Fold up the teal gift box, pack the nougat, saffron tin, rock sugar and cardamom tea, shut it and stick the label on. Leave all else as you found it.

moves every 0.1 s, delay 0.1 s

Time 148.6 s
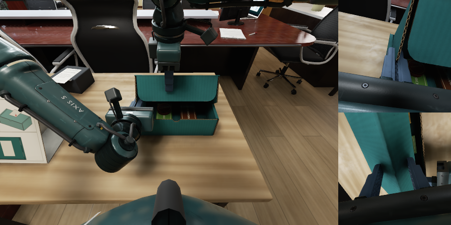C543 R501557340500598518498518402044e570499301 L478573342503522598600500497002e422512305 E500544

hold
hold
L501499499501500500514
hold
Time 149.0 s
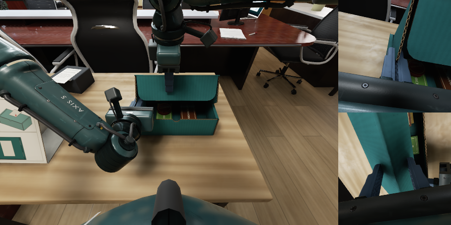C543 R501558340500598519498519402044e570499301 L478573342503522598600500497002e422512305 E500544

hold
hold
R501502501500501500500
L499500499498500500500
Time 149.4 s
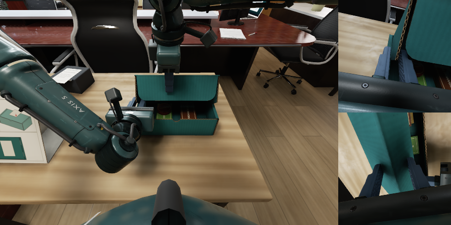C543 R501558341500598519498519402044e570499301 L478572342503521598600500497016e422512306 E500544

L498500496496500500500
L497500489491500500500
L498502483486500500500
L498502481483500500500e486486488
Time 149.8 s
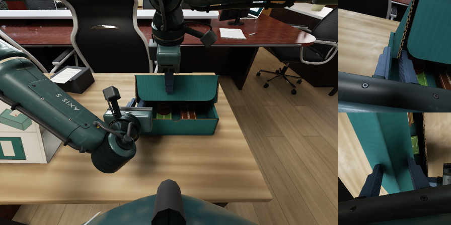C543 R501558341500598519497519402044e570499301 L477572338503530595600500497016e418510303 E500544

R501502501501500500495 L495502483483500500500
R501504500503500500500 L479500496486499500500
R501508498506501499500 L461499510489499500500e441503465
R500512495510501499500 L449495513488499500500e429510451
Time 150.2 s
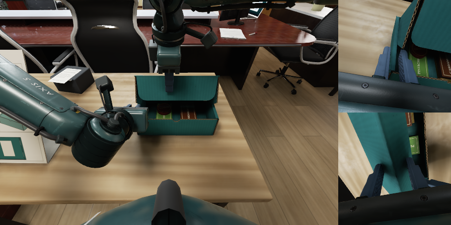C543 R501558340500598522498522402041e570498300 L471572334502550587600500498016e403507294 E500544

R500515493514500499500 L449490507484499499500e431518443
R500518492516500500500e501488492 L460483494479499497500e445519445
R501519492516500500500 L473478481476500496500e464516457
R501519493516500500500 L481473469472501496514e476510466
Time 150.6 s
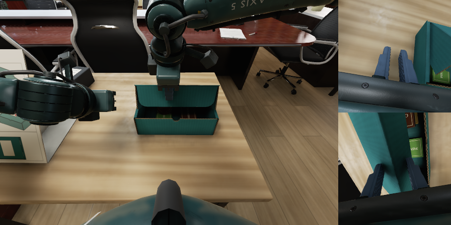C543 R501564337501591542497542409041e571494297 L453567335503570572600497499016e380514272 E500544

R501518495515500500500 L482471457470501497500
R500516496512500500500 L483472445470501500500
R500512497509500500500 L483474435471501503500
R501507497501500500515 L484478434474501505500
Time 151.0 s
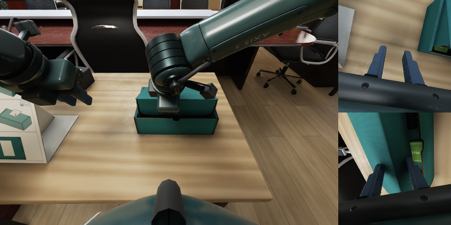C543 R501571335501580560498560420041e566492296 L445555315507592537600493499030e374515261 E500544

R503501495487499499500 L485481440477501506500e498493487
R503498493476499499524 L489485454482500505500
R501501490474499500500 L494492476490500504500
R500507488479499501515
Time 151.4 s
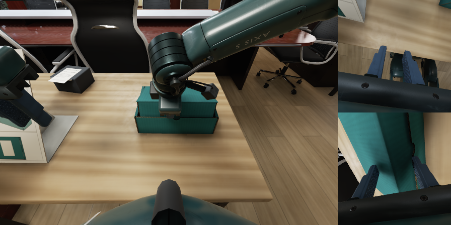C543 R502572332501591542499542409069e571496298 L440548293502599511600498499030e373513257 E500544

R500512489486500500500
R500515491491500500500
R500515494493500500500
R500513497495500500500
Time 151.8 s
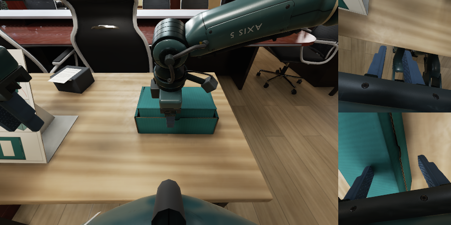C543 R501576328500597524499524403080e572500301 L440548292500600509600500499030e374512257 E500544

R501510499
R501508499
R501508500
R500509500
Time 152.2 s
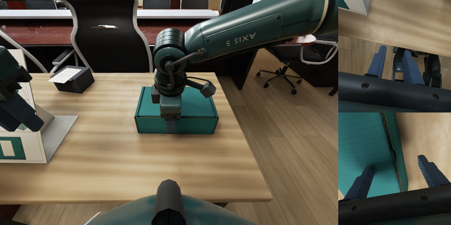C543 R502580328500598521499521402080e572502302 L440548292500600509600500499030e374512257 E500544

hold
hold
R500493500
R499483499498500501470
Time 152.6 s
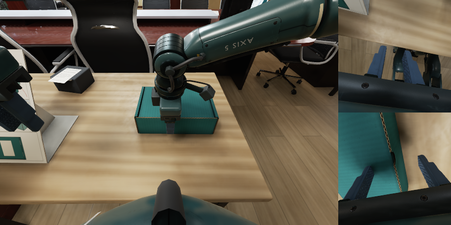C543 R501581328500598522499522402080e571502302 L440548292500600509600500499030e374512257 E500544

R491474494496501506500e505493495
R479473487491503512500e506497497
R461478477484506522500
R446484469477509531500
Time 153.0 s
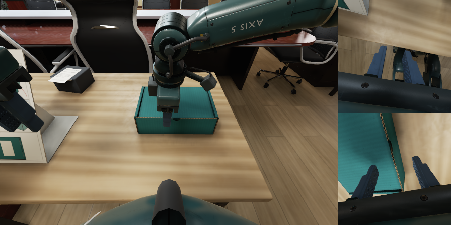C543 R495571324489599512494512401053e574502302 L440548292500600509600500499030e374512257 E500544

R438483470473514536500
R438478476471518537500
R441470486470521537500
R448464498470525536500
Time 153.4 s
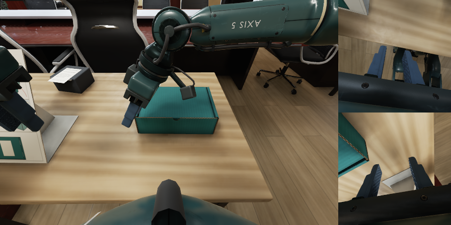C543 R470563312441579485479466408050e577517307 L440548292500600509600500499030e374512257 E500544

R457461513470528533500e506526505
R466461525469530531500
R477465539468532528500
R488472549468534525500
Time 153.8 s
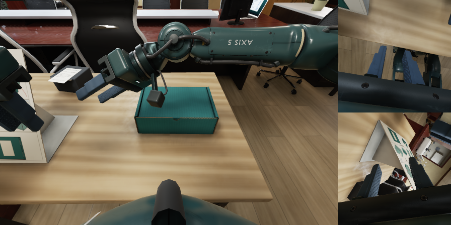C543 R453546319407537491475421444050e579526309 L440548292500600509600500499030e374512257 E500544

R500483557468536522500
R509494561467537519500
R520509563466537515500
R528522562467538512500
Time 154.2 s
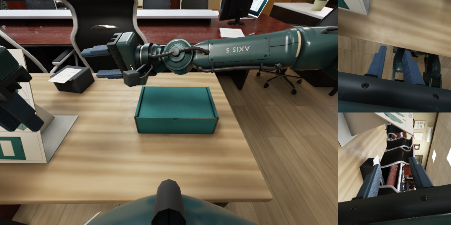C543 R454541343405512529487401499050e577517307 L440548292500600509600500499030e374512257 E500544

R532530552470534507500
R531533540474528504500
R523527525482520502500
R515519513489512501500
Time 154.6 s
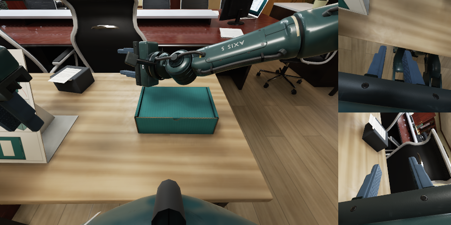C543 R467553362424522561506409540050e573510306 L440548292500600509600500499030e374512257 E500544

R507509505495506500500
R503503502
hold
hold
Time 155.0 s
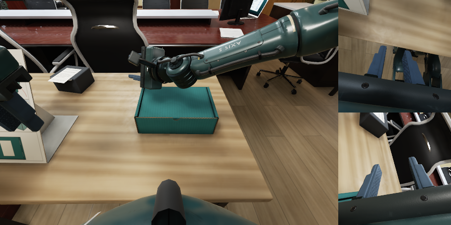C543 R469556365428526565510412546050e572509305 L440548292500600509600500499030e374512257 E500544

hold
B500503500
B501507500
B502513500
B503519500
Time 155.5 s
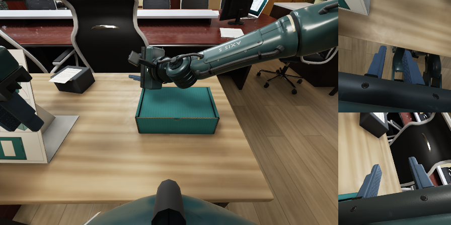C543 R469556365428526565510411546050e571509306 L440548292500600509600500499030e373512257 E500544

B503524500
B503528500
B504531500
B504534500
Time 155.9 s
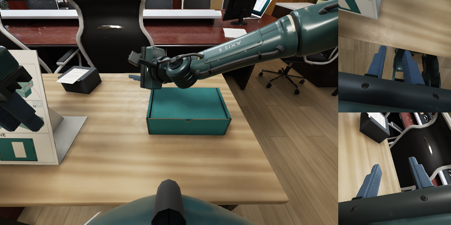C543 R469556365428526565510412546050e570509306 L440548292500600509600500499030e372512258 E500544

B505536501
B505537501
B505538500
B504537500
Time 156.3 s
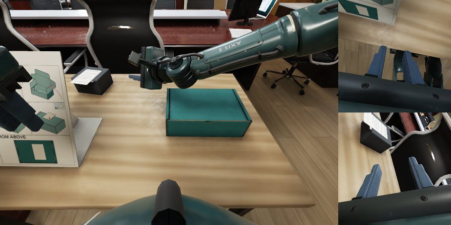C543 R469556365428526565510412546050e570509306 L440548292500600509600500499030e372512257 E500544

B504535500
B504533500
B504531500
B503527500
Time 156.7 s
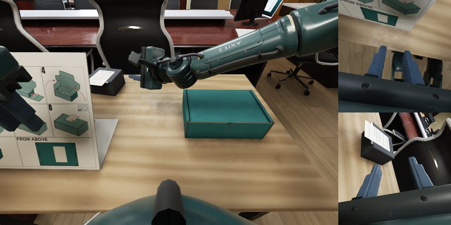C543 R469556365429526565510412546050e571509306 L440548292500600509600500499030e372512257 E500544

B503522500
B502517500
B502512500
B501506500
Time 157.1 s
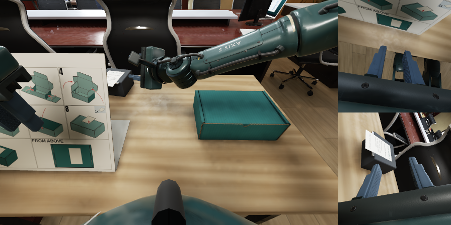C543 R469556365429526565510412546050e572509305 L440548292500600509600500499030e373512257 E500544

hold
hold
hold
hold
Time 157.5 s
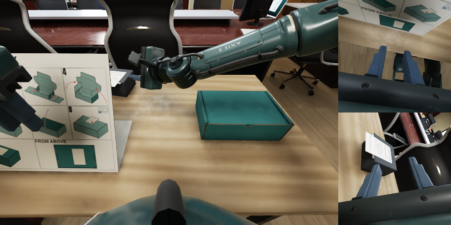C543 R469556365428526565510412546050e572509305 L440548292500600509600500499030e374512257 E500544

R491512500
R481525501
R468538501
R462540501500500500500e461531512
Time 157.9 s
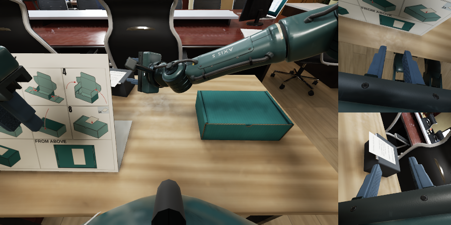C543 R464563365429526565510412546050e566517309 L440548292500600509600500499030e374512257 E500544

R463532500e461526508
R470518500
R484507500
hold
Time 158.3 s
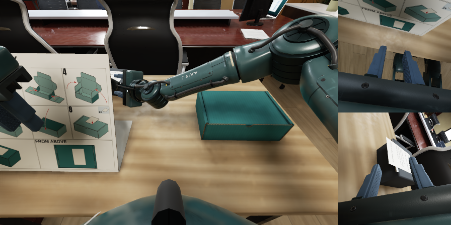C543 R450574365428526565510412546050e553525311 L440548292500600509600500499030e374512257 E500544

R500500500
hold
R499500501500500500496
R494501506
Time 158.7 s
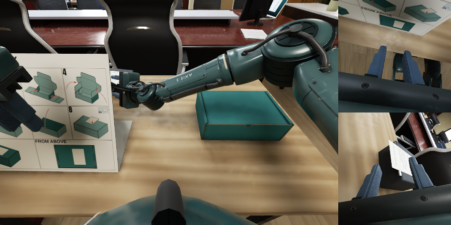C543 R449575365428526565510412546046e553525311 L440548292500600509600500499030e374512257 E500544

R488502512
R484502516
R483502516
R484502515
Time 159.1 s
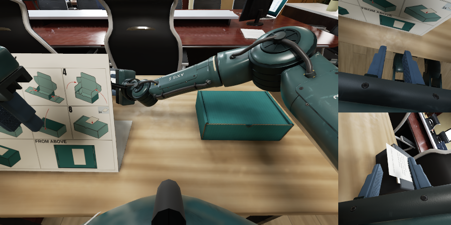C543 R443575371428526565510412546046e546529311 L440548292500600509600500499030e374512257 E500544

R487501512
R493501507
R498500502
hold
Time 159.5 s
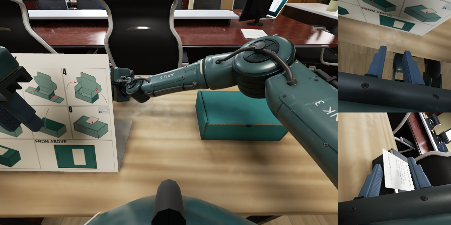C543 R440576375428526565510412546046e542531311 L440548292500600509600500499030e374512257 E500544

R500499500500500499460
R500500500500500499460
R500500500500500500460
hold
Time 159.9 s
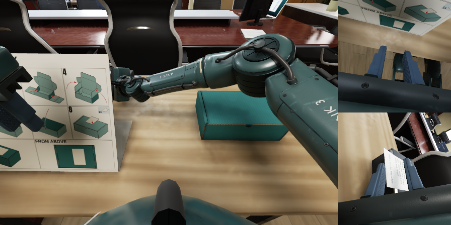C543 R440576375429527565509412546023e542531311 L440548292500600509600500499030e374512257 E500544

hold
hold
hold
hold
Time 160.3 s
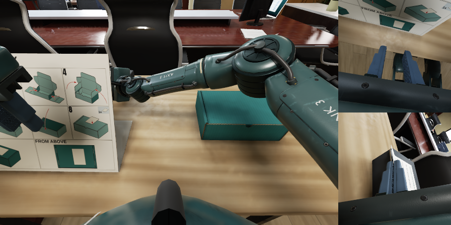C543 R440576375429526565509412546000e542531311 L440548292500600509600500499030e374512257 E500544

hold
hold
R501488501
R502475501
R505467501e503469495
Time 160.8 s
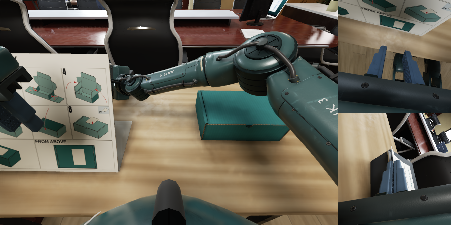C543 R440571375429526565509412546000e542527310 L440548292500600509600500499030e374512257 E500544

R509468498e507468494
R519470496e519469495
R531475491e532472496
R547479485e549474495
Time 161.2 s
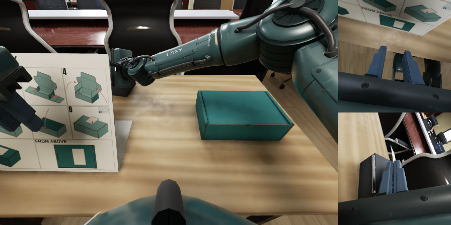C543 R448558373429526565509412546000e550514308 L440548292500600509600500499030e374512257 E500544

R557485480500499500500e561481493
R564492477501497500500e570491490
R565498476501496500500e572499486
R564501476501497500500
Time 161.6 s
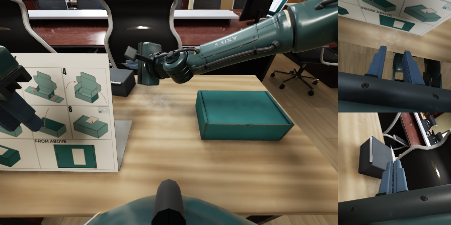C543 R474554364427526563508411545000e577508304 L440548292500600509600500499030e374512257 E500544

R564500475501497500500
R565501475501496500500
R565501475500496500500
R564502475500496500500
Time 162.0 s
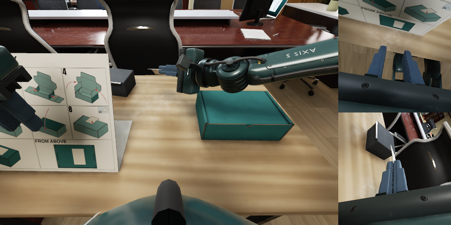C543 R501554353424525560506411545000e606513290 L440548292500600509600500499030e374512257 E500544

R564501475501496500500
R565501476501497500500
R565501476501497500500
R565501475501496500500
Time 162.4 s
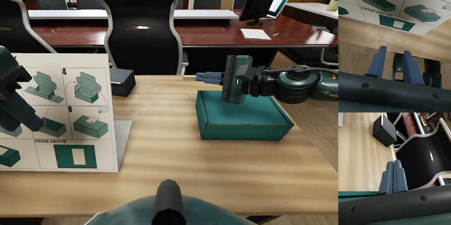C543 R528554343422524557504410544000e628523265 L440548292500600509600500499030e374512257 E500544

R565501475501496500500e527542430
R563502476501496500500e517550433
R561504478500497499500e508544441
R550502482e502529456
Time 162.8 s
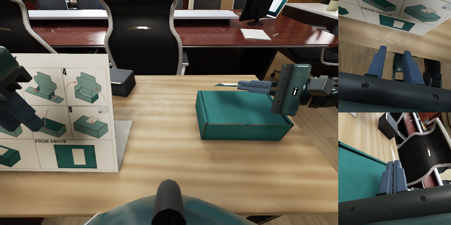C543 R554554332419523553502409542000e635542237 L440548292500600509600500499030e374513257 E500544

R535502488500498499500
R518502494
R507501498
hold
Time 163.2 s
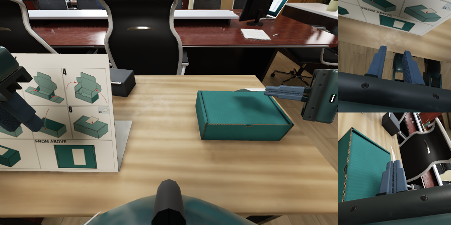C543 R564555329418523552501409542000e635546230 L440548292500600509600500499030e374512257 E500544

R501501501
R501501502
R502507505
R503513508
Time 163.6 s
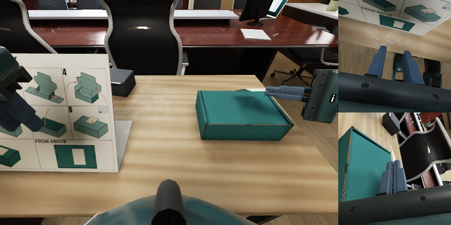C543 R564556330418523552501409542000e635545230 L440548292500600509600500499030e374512257 E500544

R502516508
R501516505
R500516501499500500500
R500516498498501500500
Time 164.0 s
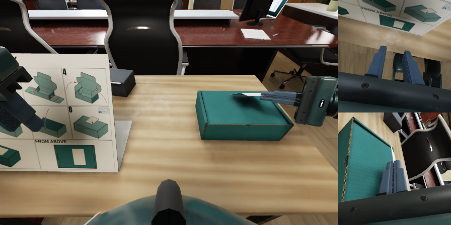C543 R565562332418524552501410543000e635544233 L440548292500600509600500499030e374512257 E500544

R500516497497501500500
R500516496496500500500
R500516495495500500500
R500515495495500500500
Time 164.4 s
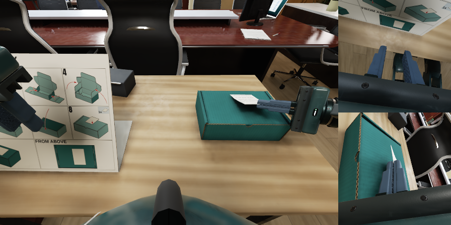C543 R565569331418526551501412547000e635544232 L440548292500600509600500499030e374512257 E500544

R500511496496500500500
R500507498497500500500
hold
hold
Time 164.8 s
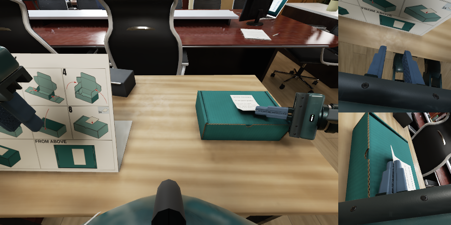C543 R565573330418528550501414551000e635544232 L440548292500600509600500499030e374512257 E500544

hold
R500499500500500500513
R500498500
R500498498
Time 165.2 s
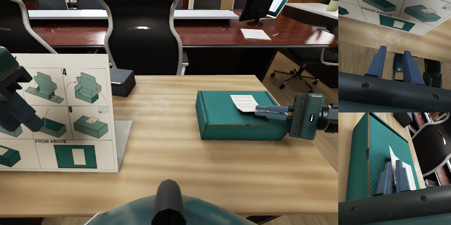C543 R565572330418528550501414551013e635544232 L440548292500600509600500499030e374512257 E500544

R500498495
R500497488498500500500e500500489
R500496483496500500500e499501483
R500493481494500499500
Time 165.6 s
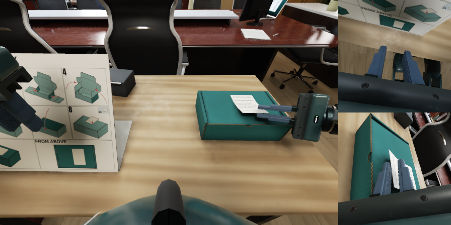C543 R565571325418530549501416554013e635544228 L440548292500600509600500499030e374512257 E500544

R500489484494500500500
R500493491495500500500
R500498497
R499500500500499500500
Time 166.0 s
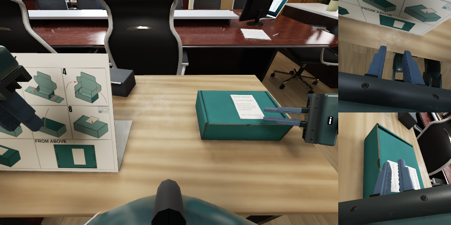C543 R565568321418533547501419559013e634545224 L440548292500600509600500499030e374512257 E500544

hold
R500500500
R500500501500500499487
R499501504501497491500
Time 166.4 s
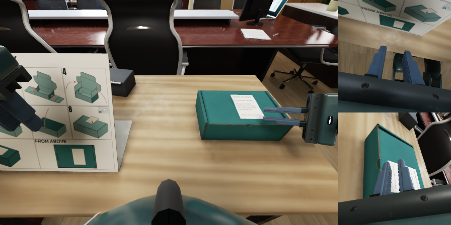C543 R564568321418533547501419559010e635545224 L440548292500600509600500499030e374512257 E500544

R497503508502494482500
R497505512503492475500
R497506514503491471500
R498506515503490470500
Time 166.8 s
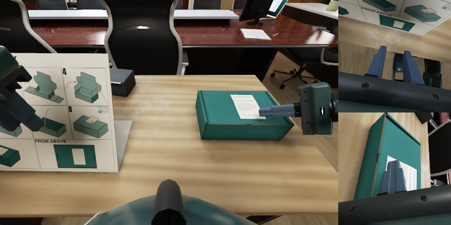C543 R563570325429557540468422554000e636540235 L440548292500600509600500499030e374512257 E500544

R498506515503490471500
R499509514503492476500
R500513513502495484500
R500517508501498492500
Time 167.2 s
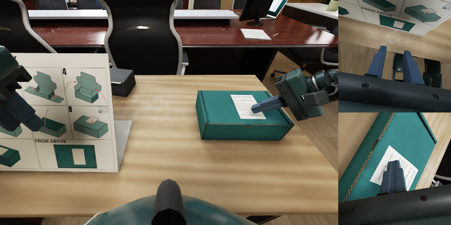C543 R563574331448578535437437546000e634536250 L440548292500600509600500499030e374512257 E500544

R499518502e498498504
R500512499
R500506499
R500498499499500499500
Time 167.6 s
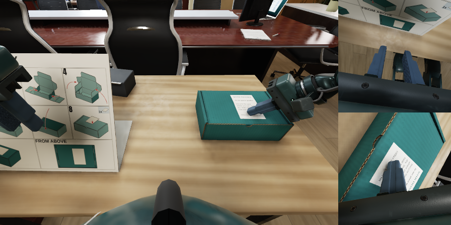C543 R563577332449578536436438545000e634536251 L440548292500600509600500499030e374512257 E500544

R500490502
R500489518
R501495532
R500508526
